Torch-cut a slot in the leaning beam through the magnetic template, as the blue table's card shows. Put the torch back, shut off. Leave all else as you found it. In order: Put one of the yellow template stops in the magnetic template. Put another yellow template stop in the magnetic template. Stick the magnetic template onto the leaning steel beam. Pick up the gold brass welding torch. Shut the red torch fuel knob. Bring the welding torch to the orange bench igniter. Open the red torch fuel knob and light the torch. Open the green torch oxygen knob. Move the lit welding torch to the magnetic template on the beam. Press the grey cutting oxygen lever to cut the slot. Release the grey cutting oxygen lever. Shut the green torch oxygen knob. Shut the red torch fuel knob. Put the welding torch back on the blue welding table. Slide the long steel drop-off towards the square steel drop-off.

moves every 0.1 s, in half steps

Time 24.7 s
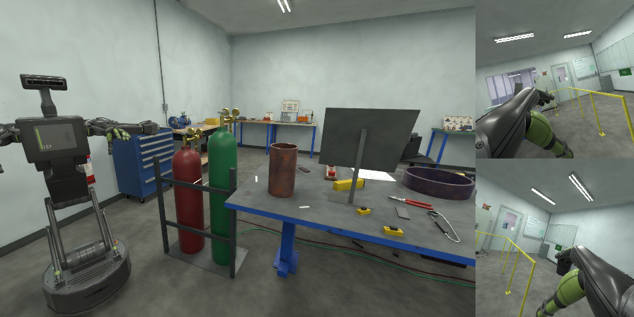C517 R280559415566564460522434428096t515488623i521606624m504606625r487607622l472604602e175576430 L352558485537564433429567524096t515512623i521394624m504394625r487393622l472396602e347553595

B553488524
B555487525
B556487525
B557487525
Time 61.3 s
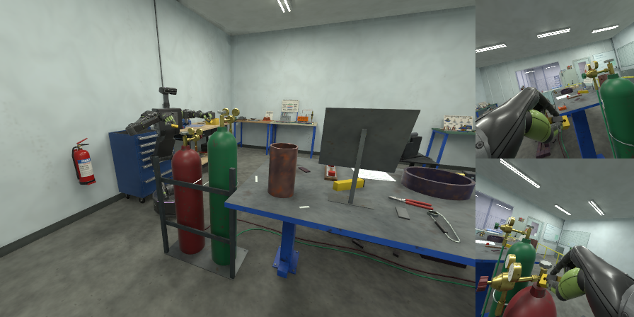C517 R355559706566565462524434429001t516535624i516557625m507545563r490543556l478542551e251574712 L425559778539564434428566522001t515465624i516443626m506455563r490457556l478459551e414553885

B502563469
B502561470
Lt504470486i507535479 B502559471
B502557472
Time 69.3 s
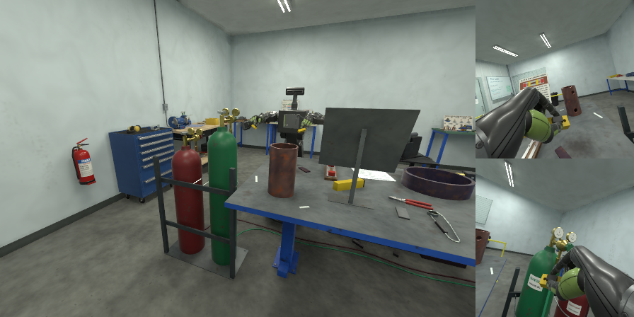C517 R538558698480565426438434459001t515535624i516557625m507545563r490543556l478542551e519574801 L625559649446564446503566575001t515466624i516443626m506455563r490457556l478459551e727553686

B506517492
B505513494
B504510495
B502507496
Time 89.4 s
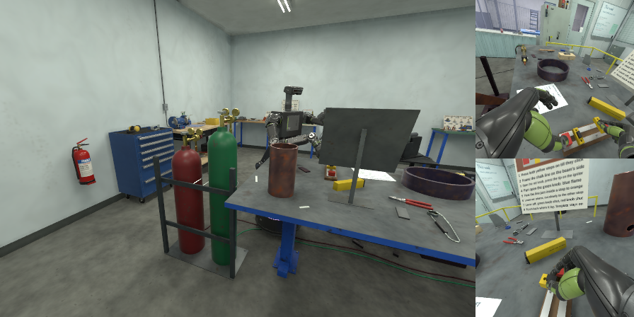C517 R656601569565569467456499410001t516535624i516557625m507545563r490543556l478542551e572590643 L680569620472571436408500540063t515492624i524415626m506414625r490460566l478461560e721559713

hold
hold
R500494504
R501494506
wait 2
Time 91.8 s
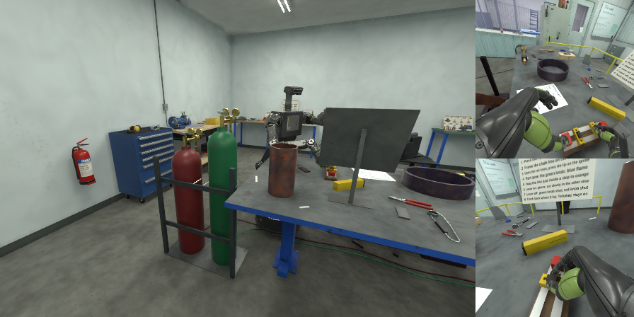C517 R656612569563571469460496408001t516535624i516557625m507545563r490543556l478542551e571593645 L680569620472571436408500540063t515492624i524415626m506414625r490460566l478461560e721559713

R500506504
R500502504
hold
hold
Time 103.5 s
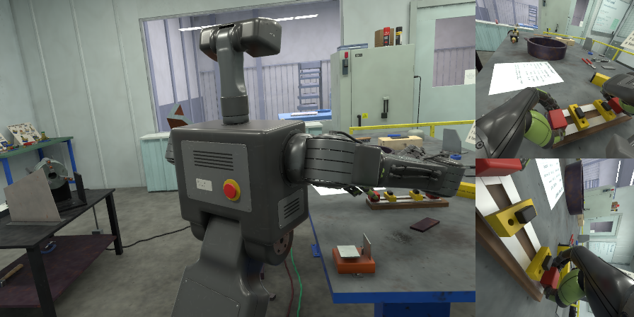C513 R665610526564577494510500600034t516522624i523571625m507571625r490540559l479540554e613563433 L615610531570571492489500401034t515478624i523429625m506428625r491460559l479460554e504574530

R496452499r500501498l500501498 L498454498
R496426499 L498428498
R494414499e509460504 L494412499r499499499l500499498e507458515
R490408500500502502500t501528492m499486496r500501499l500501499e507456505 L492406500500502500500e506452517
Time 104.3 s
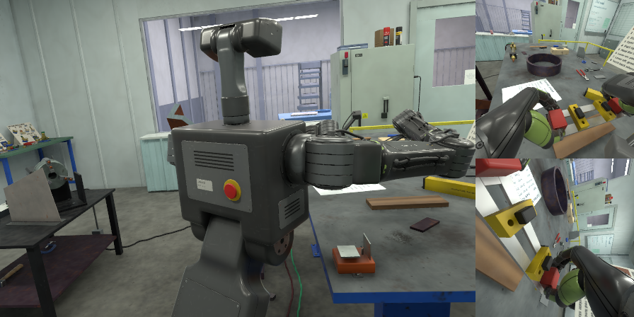C513 R660582525559580492517497599034t515522624i523571625m506571625r490542557l478542551e616550431 L611579534566575491483503402034t514478624i523429625m506428625r490458556l478458551e503558538

R435472492512522518500 L448436526512524518500e462452535
R430484490512524518500 L448446526512524518500e462458531
R430488490512524520500 L450450525512524518500e463460526
R429490493512524520500 L452452523512524520500e466458522
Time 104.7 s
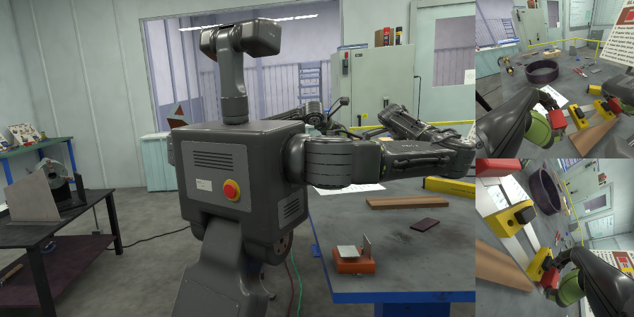C513 R644578522544590491536492593034t515522624i524571625m506571625r490542556l478542551e616551429 L598566540551585487463508407034t515478624i523429625m506428625r490458556l478458551e494548545

R429492493511524520500 L454452522512524520500
R425492494511524520500 L455452520512524520500
R423490494512524520500 L455454520512524518500
R421490497512524518500 L455454518512524518500
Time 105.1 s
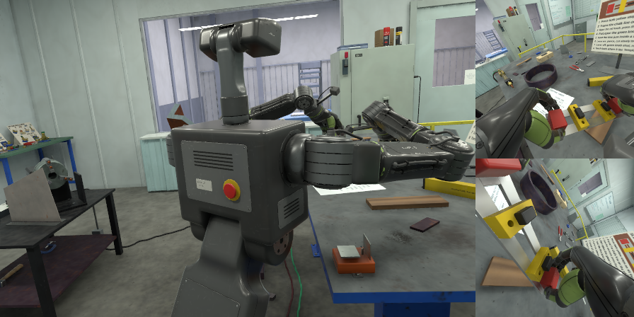C513 R630578521530595492551491585034t515521624i524571625m506571625r490542556l478542551e616552431 L589558544537592487448509415034t515478624i523429625m506429625r490458556l478458551e487539549

R421490497512522518500 L456454516512524518500
R424490498510522518500 L462458512510522518500
R430490499510520518500 L466464512510520516500
R436492499509518514500 L469466509509518514500
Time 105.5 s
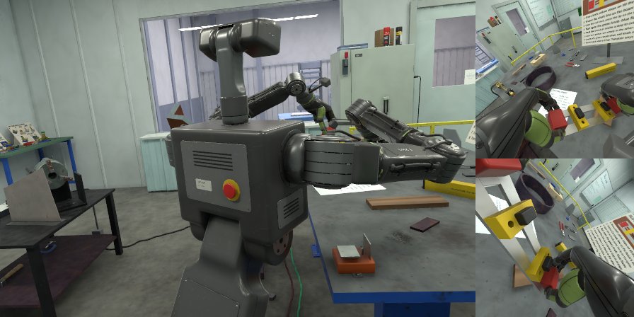C513 R612576520514599497567492574034t514521624i524571625m506571626r490542556l478542551e614555435 L580549548521597490432507427034t515478624i523429625m506429625r490458556l478458551e483533550

R445492500507514513500t504528492r500501499e491502523 L475472505509516512500
R453494500506512511500e492502518 L480478504506512511500
R464492502506508507500e492500518 L484482501506510507500
R478494501503504505500 L490488500503506503500
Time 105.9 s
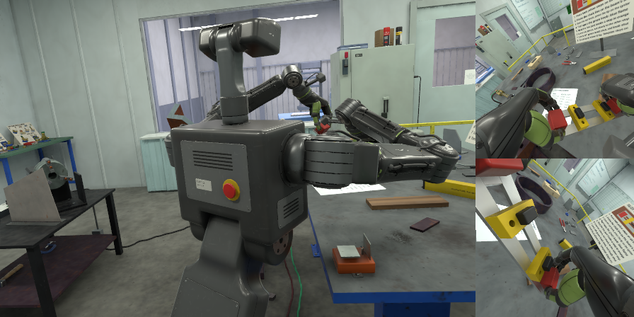C513 R604576520508600501574494567034t515521624i524571625m506571626r490543556l478542551e612555438 L576545549513599493426505433034t515478624i523429625m506429625r490458556l478458551e481529550

R490494500
hold
hold
hold
B496501496
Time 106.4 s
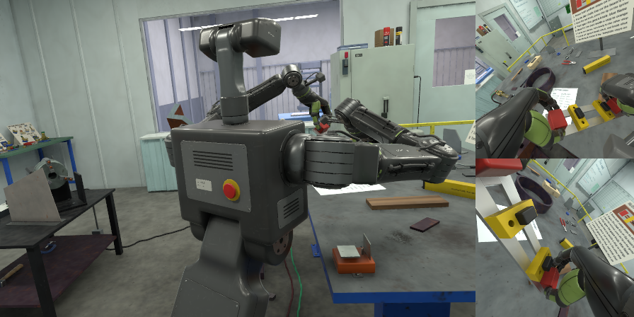C513 R603576520507600500574495567034t515521624i524571625m506571626r490543556l478542551e612556439 L575545549513599493426505433034t515478624i523429625m506429625r490458556l478458551e481529550

B490503491
B484504487
B479505483
B473507477
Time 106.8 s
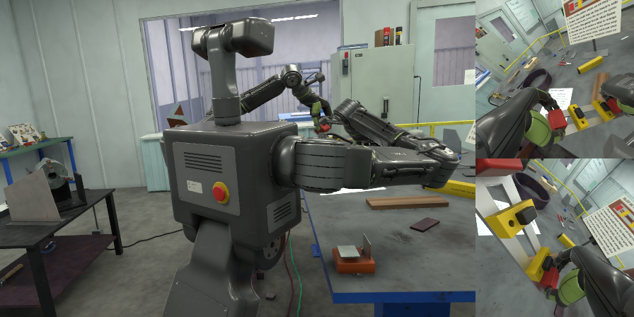C513 R601576511507600500577495564034t515521624i524571625m506571626r490543556l478542551e607555430 L574545541512599493423505437034t515478624i523429625m506429625r490458556l478458551e480529546

B468509473
B464510469
B460511465
B455513461
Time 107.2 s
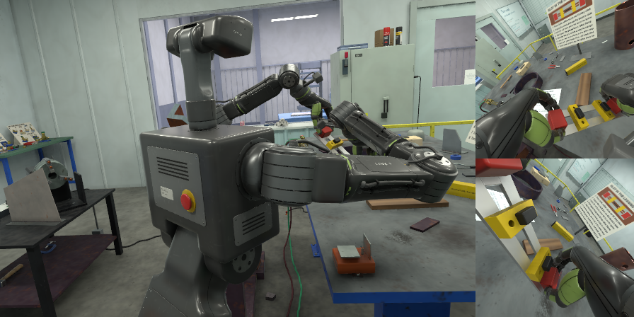C513 R594576490506600500583495556034t515521624i524571625m506571626r490543556l478542551e593555411 L571545523511599491417505445034t515478624i523429625m506429625r490458556l478458551e478529538

B451514458
B447515454
B444516451
B440518448
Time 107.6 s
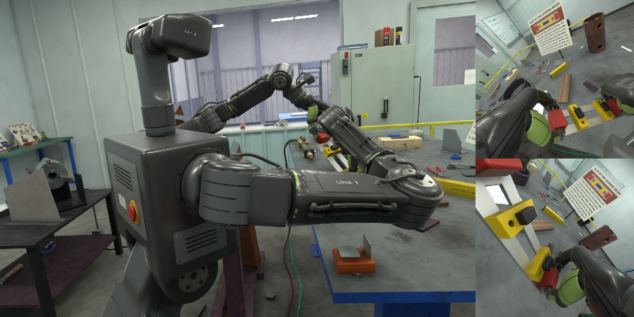C513 R581576462506600499590495544034t515521624i524571625m506571626r490543556l478542551e570555385 L562545498510599490410505457034t515478624i523429625m506429625r490458556l478458551e472529527

B438519446
B436519444
B434520442
B431521440
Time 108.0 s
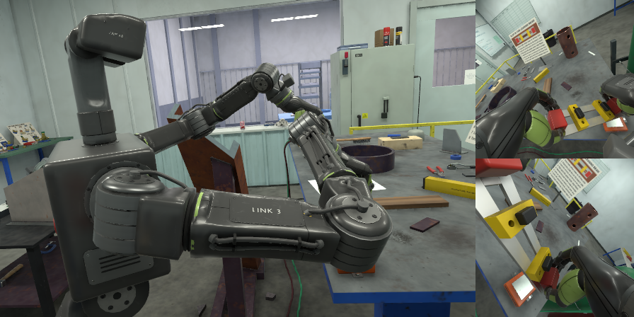C513 R559576431506600498596495527034t515521624i524571625m506571626r490543556l478542551e535555357 L547545469508599488404505473034t515478624i523429625m506429625r490458556l478458551e464529513

B431521440
B430521439
Rt505528491 B429522438
B429522438
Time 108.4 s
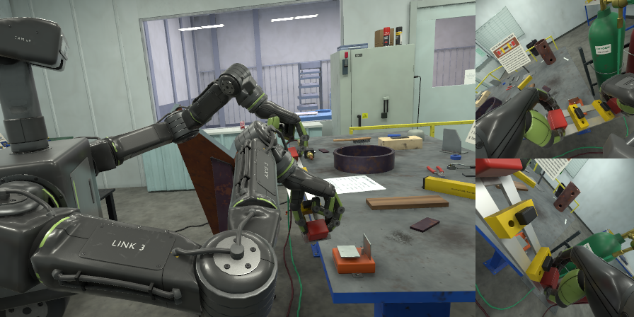C513 R530576402505600497599495509034t515521624i524571625m506571626r490543556l478542551e494556334 L525545442506599487401505491034t515478624i523429625m506429625r490458556l478458551e452529501

R495494505 B429522438
B430521439
B432520441
B433520441
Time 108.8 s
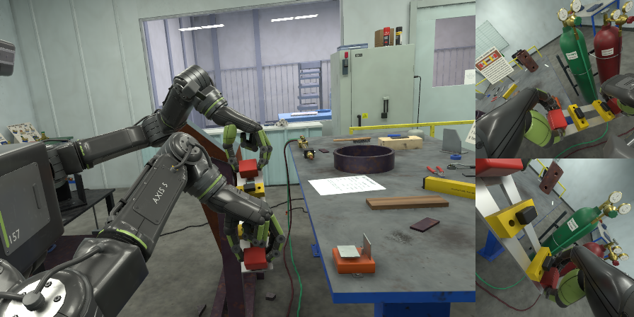C513 R501576382505600496600495493034t515521624i524571625m506571626r490543556l478542551e448556319 L503545422504599486400505507034t515478624i523429625m506429625r490458556l478458551e438529491

B435520443
B437519445
B441518449
B444517451
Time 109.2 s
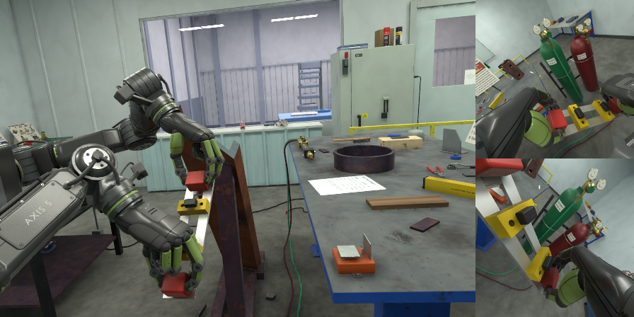C513 R464576365504600495597495475034t515521624i524571625m506571626r490543556l478542551e406556313 L473545404501599486403505526034t515478624i523429625m506429625r490458556l478458551e424529484

B447515454
B451514458
B455513461
B460511465
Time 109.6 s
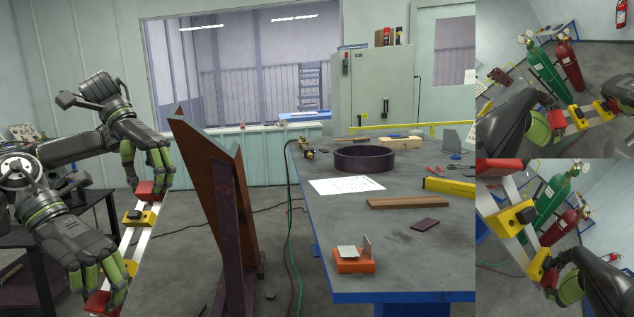C513 R438576357503600494593495463034t515521624i524571625m506571626r490543556l478542551e372556314 L452545395500599486408505538034t515478624i523429625m506429625r490458556l478458551e413529480

B464510469
B468509473
B473507477
B479505482
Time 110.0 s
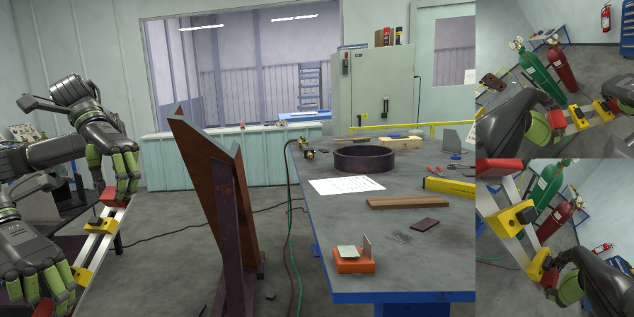C513 R421576355503600494590495456034t515521624i524571625m506571626r490543556l478542551e350556316 L438545391498599486411505545034t515478624i523429625m506429625r490458556l478458551e405529479

B484504486
B490503491
B495501496
B498501498
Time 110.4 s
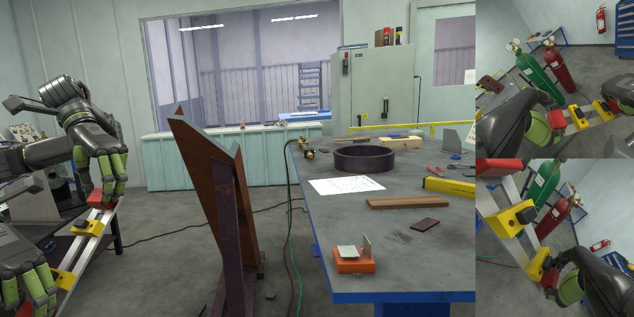C513 R416576354503600494589495454034t515521624i524571625m506571626r490543556l478542551e342556318 L434545390498599486412505547034t515478624i523429625m506429625r490458556l478458551e402529478

B498503498
B496506497
B493509496
L491494506 B490513495
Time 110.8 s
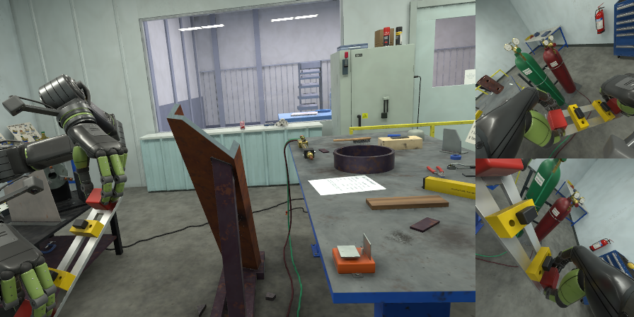C513 R415577355503600494588495453034t515521624i524571625m506571626r490543556l478542551e341556320 L433545391498599486412505548034t515478624i523429625m506429625r490458556l478458551e402529480

B488516494
B486519492
B484521491
B482524489
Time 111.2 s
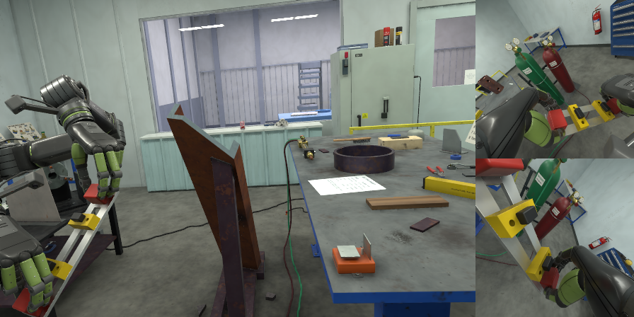C513 R409576363503600494587495451034t515521624i524571625m506571626r490543556l478542551e335556328 L428545399498599486413505550034t515478624i523429625m506429625r490458556l478458551e400529487

B480527488
B477530487
B476532487
B474535485
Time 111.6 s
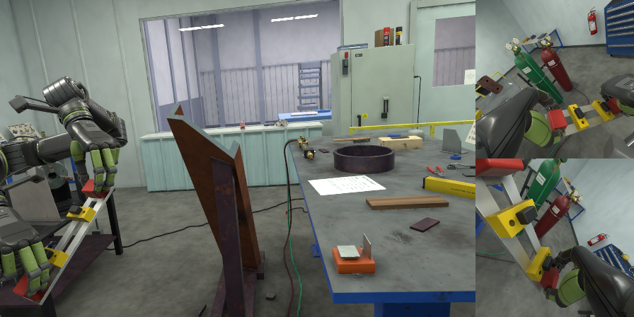C513 R402576375502600494585495447034t515521624i524571625m506571626r490543556l478542551e327556342 L422545409497599486416505553034t515478624i523429625m506429625r490458556l478458551e398529499

B472537484
B471539483
B469542482
B467544481
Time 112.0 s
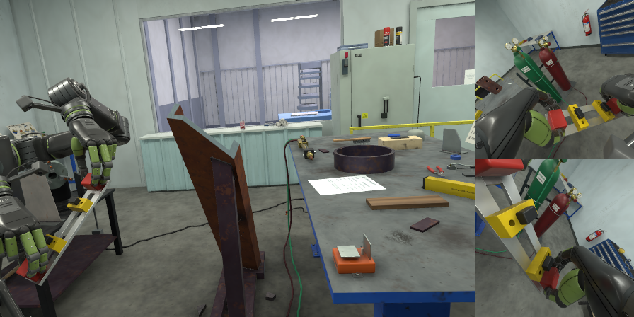C513 R394576388502600494582495444034t515521624i524571625m506571626r490543556l478542551e316556361 L416545421496599486418505557034t515478624i523429625m506429625r490458556l478458551e395529514

B465547480
B464549479
B463550479
B461552478
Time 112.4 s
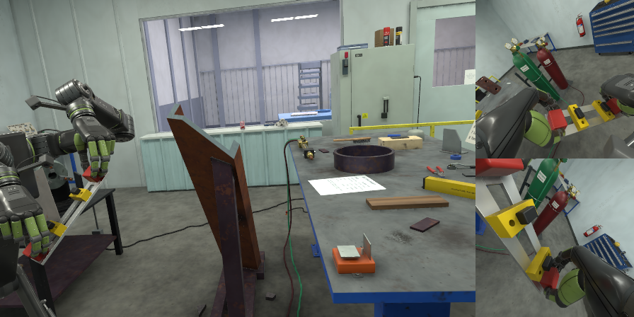C513 R384576407502600494579495439034t515521624i524571625m506571626r490543556l478542551e305556385 L408545439496599486422505562034t515478624i523429625m506429625r490458556l478458551e393529532

B460554477
B460555476
B460556476
B458558475
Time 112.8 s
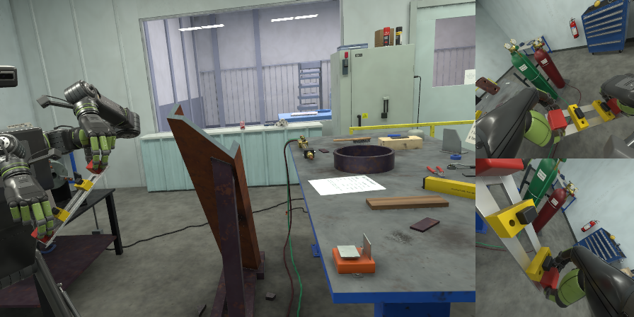C513 R373576432501600494573495432034t515521624i524571625m506571626r490543556l478542551e294556413 L400545462494599487427505568034t515478624i523429625m506429625r490458556l478458551e392529553

B456559475
B456559475
B456560474
B456561474
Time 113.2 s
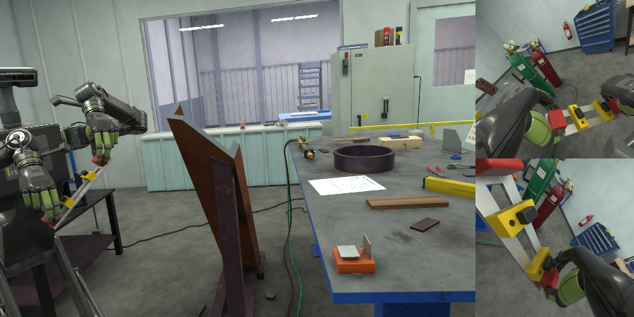C513 R366576454501600493569495427034t515521624i524571625m506571626r490543556l478542551e284556444 L394545482494599487432505573034t515478624i523429625m506429625r490458556l478458551e393529577

B456561474
B455562474
B454562473
B454562473
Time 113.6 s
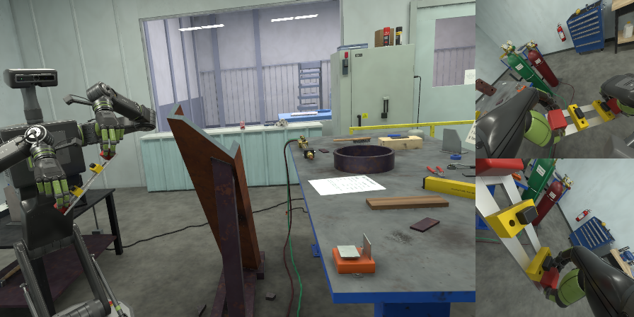C513 R358576484500600493562495422034t515521624i524571625m506571626r490543556l478542551e277556477 L389545509492599488439505579034t515478624i523429625m506429625r490458556l478458551e396529600

B455561474
B456561474
B456561474
B456560474
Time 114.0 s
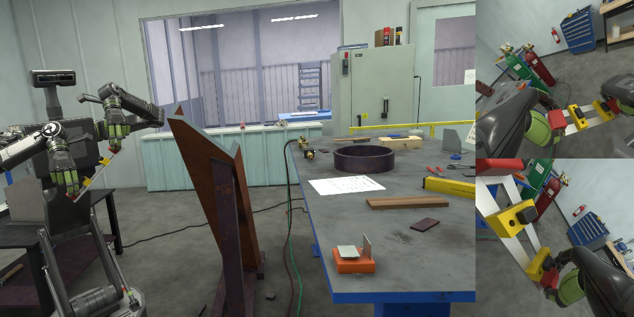C513 R354576507500600493556495417034t515521624i524571625m506571626r490543556l478542551e272556510 L387545530492599488444505583034t515478624i523429625m506429625r490458556l478458551e401529623

B457559475
B457559475
B458556476
B459555476
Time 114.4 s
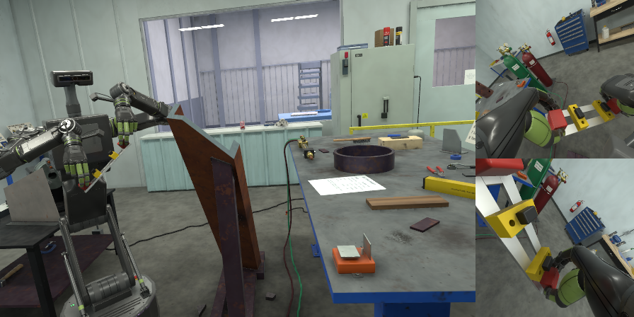C513 R352576536499600493549495413034t515521624i524571625m506571626r490543556l478542551e270556542 L386545557491599489452505587034t515478624i523429625m506429625r490458556l478458551e407529645

B460555477
B461553477
B463551478
B464549479
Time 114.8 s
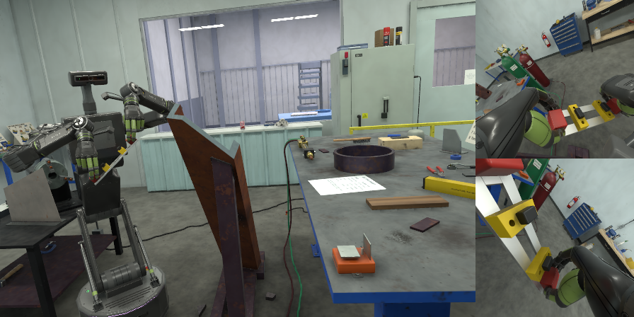C513 R351576559499600493543495410034t515521624i524571625m506571626r490543556l478542551e270556571 L387545577490599490458505590034t515478624i523429625m506429625r490458556l478458551e414529665

B465548480
B466545481
B467544481
B469541482
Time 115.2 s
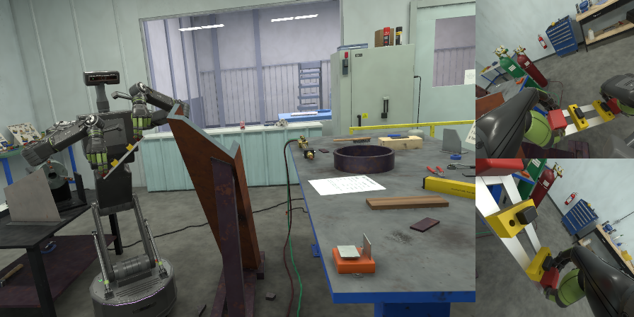C513 R352576577498600494538495408034t515521624i524571625m506571626r490543556l478542551e272556597 L389545593489599490462505593034t515478624i523429625m506429625r490458556l478458551e421529681

B471539483
B473536484
B476533486
B477531487
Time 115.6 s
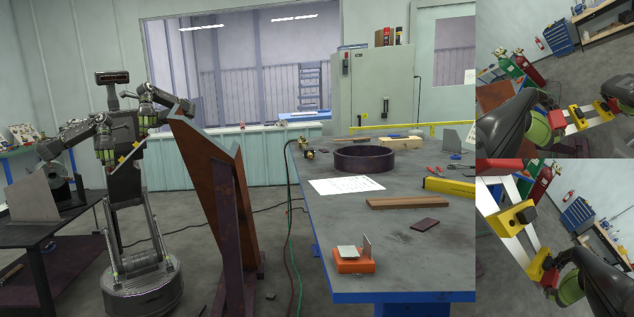C513 R354576593498600494534495406034t515521624i524571625m506571626r490543556l478542551e275556616 L391545608489599491467505594034t515478624i523429625m506429625r490458556l478458551e427529694

B478529488
B481526489
B483523490
B485520491
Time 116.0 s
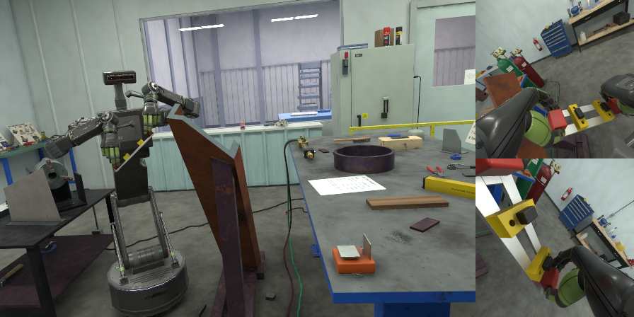C513 R355576606498600494530495405034t515521624i524571625m506571626r490543556l478542551e277556631 L393545619488599491470505595034t515478624i523429625m506429625r490458556l478458551e433529703

B487517492
B489514494
B491511495
B494508496
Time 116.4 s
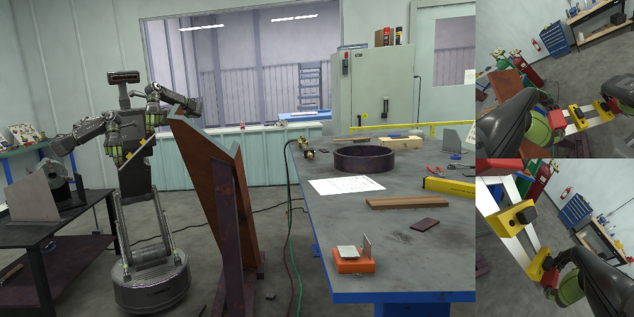C513 R356576611498600494529495404034t515521624i524571625m506571626r490543556l478542551e278556639 L394545624488599491472505596034t515478624i523429625m506429625r490458556l478458551e435529708

B496505498
hold
Rt503528491i498485496m499486494
hold
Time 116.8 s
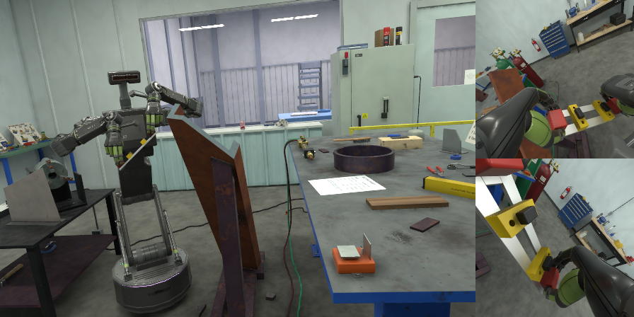C513 R356576613498600494528495404034t515521624i523571625m506571625r490543556l478542551e279556641 L395545625488599492472505596034t515478624i523429625m506429625r490458556l478458551e436529709

hold
hold
hold
hold
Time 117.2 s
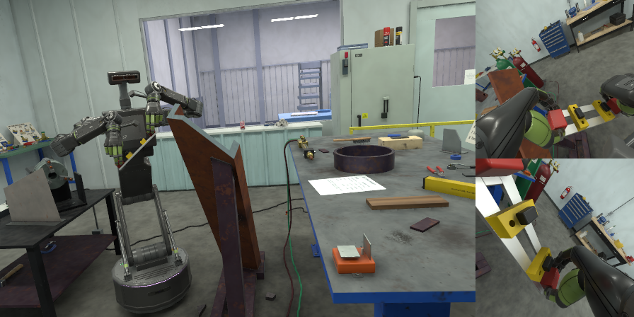C513 R356576613498600494528495404034t515521624i523570625m506570625r490543556l478542551e279556641 L394545625488599492472505596034t515478624i523429625m506429625r490458556l478458551e436529709

hold
hold
R498496502 L498496502 B499503503
B494513512
B486527525
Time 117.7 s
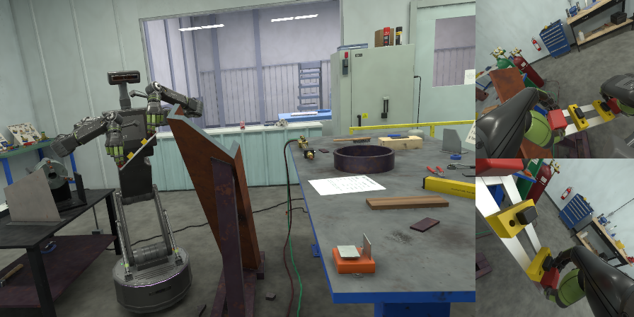C513 R358577614498600494530495405034t515521624i523570625m506570625r490543556l478542551e282556642 L396545626489599492471504596034t515478624i523429625m506429625r490458556l478458551e438529713

Lt502472491r500499500 B479539536
B476546542
B476546543
B478542539
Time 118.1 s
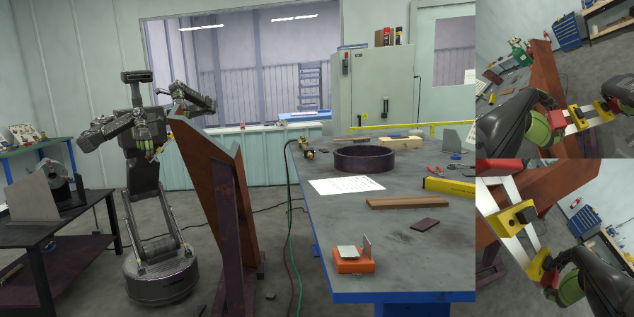C513 R389576638498600493541494409034t515521624i523570625m506570625r490543556l478542551e308555654 L426545655489599490460505591034t514478624i523429625m506428625r490457556l478458551e455529744

L486498491 B484530528
B492516514
hold
hold
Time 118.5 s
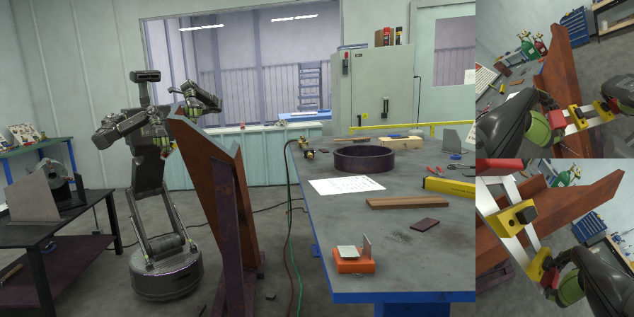C513 R400576648499600493546495411034t515521624i523570625m506570625r490543556l478542551e318556661 L435545668490599489455505589034t514478624i523429625m506428625r490457556l478458551e460529757

hold
hold
hold
hold
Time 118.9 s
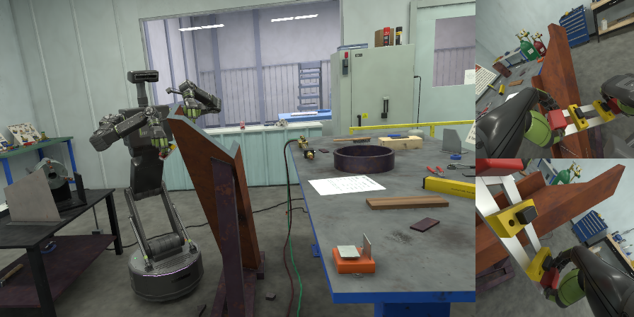C513 R400576647499600494546495411034t515521624i523570625m506570625r490543556l478542551e318556660 L435545666490599490455505589034t514478624i523429625m506428625r490457556l478458551e460529757

hold
hold
R494502501 L496500499502502500500
R492526520505508495500 L491514504505508495500
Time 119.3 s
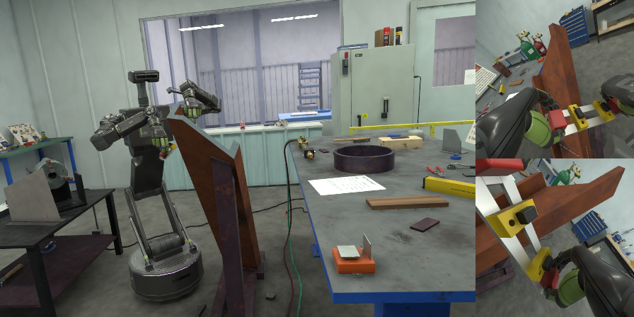C513 R400576648499600494546495411034t515521624i523570625m506570625r490543556l478542551e318556661 L435545667490599490455505589034t514478624i523429625m506428625r490457556l478458551e460529757

R488552539510516488500 L483532508510516490500
R483574553515522484500 L475548509515522484500
R480586558517526482500 L469558509517526482500
R483590561517526482500 L467562509517526482500
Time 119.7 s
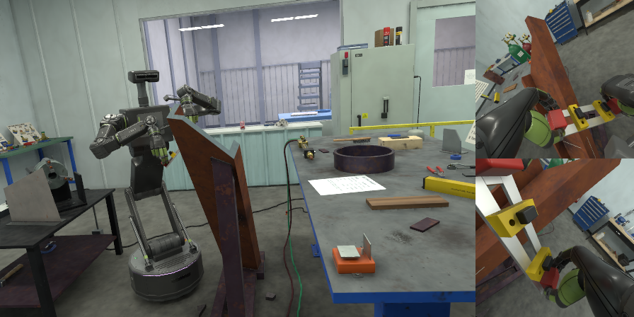C513 R397592658509600503531500405034t515521624i523570625m506570625r490543556l478542551e314568663 L431556668500600501470499595034t514478624i523429625m506428625r490457556l478458551e459532755

R485590563517526482500e479566525 L465562510517526482500
R487586562517526482500e480562529 L465564510517526482500
R489586562517526482500e479566535 L463566510519526482500
R493586563519526482500e480566539 L461568510519526482500
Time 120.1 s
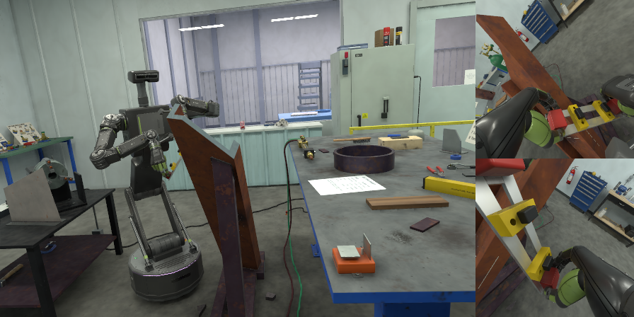C513 R394612671524596513512510401034t515521624i523570625m506570625r490543556l478542551e309583670 L424571670515598513488489599034t514478624i523429625m506428625r490457556l478458551e456536750

R495586560517526482500e481562543 L463568510517526482500
R498584558517526482500e482560547 L463570508517526484500
R503582553517526482500e484556548 L466572503517526484500
R509582549517526482500e486552548 L467574501517526482500
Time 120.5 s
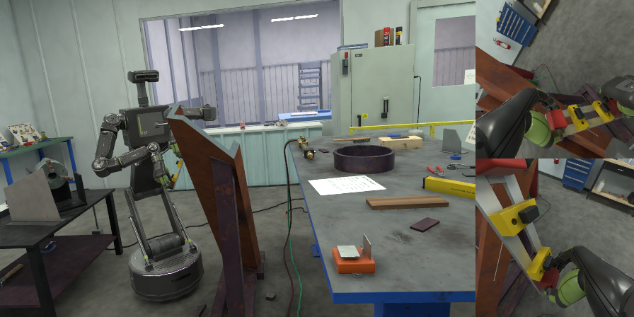C513 R394628682538590519497522402034t515521624i523570625m506570625r490543556l478542551e304596680 L418584671529594520503478597034t514478624i523429625m506428625r490457556l478458551e451540744

R510580547517526482500e488548550 L467576499517526482500
R513578542517526482500t502528492m500487496e491544551 L467576499517526482500
R515576540519526482500e495542552 L469578499517526482500
R517574539517526482500e497538552 L469578500517526482500t504472491
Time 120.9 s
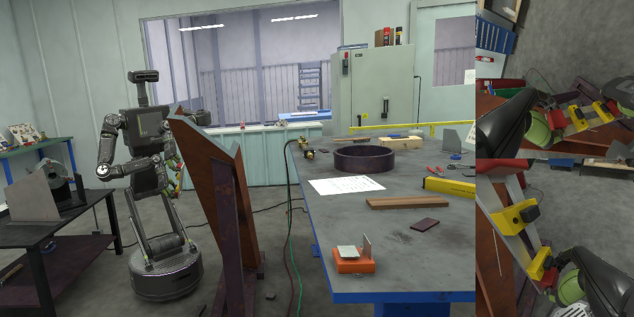C513 R397646692554581521482536408034t516521624i523571625m506570625r490543556l478542551e302606691 L411602671546585525518463591034t514478624i523429625m506428625r490457556l478458551e443547737

R518570537517524482500e501534551 L470578502517526482500
R517564533515522483500e502528549 L472572504515524484500
R515556530513520485500e503524544 L476566503514520487500
R514546528512518487500e508518537 L478554505510518490500e463546490
